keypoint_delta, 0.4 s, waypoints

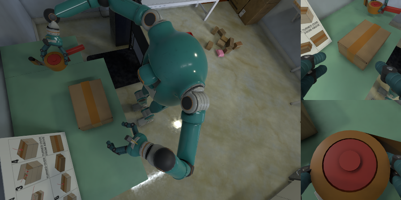R -412 822 511, -8 76 -64, -99 0 13, 99, tips 0 -60 146, 12 56 147, -12 57 147. L -8 627 62, -67 63 39, 50 0 86, 79, tips 0 49 146, 12 -48 147, -12 -47 147. Base. Camera 931, 19 92 33, 98 -21 0

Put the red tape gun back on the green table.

R501529501486502503514501499t500532499i500473499m500473499 L500500500503501504498501496t500500500m500500500 B500500500
